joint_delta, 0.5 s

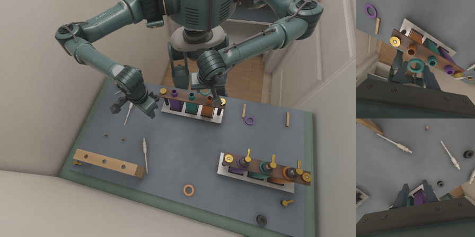R joints 99 62 -93 106 -84 93 95, 439 -299 179, 0 0 -100, -78 -63 0, 36. L joints 101 0 -93 75 116 -95 -112, 398 -67 201, -26 4 -96, -12 -99 0, 41. Torso joints 428. Base. Camera 756 -176 783, -40 -2 -91, 16 98 -9

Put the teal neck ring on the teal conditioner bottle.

R500501500501501500499500 L478411502429484512516495 B500500500
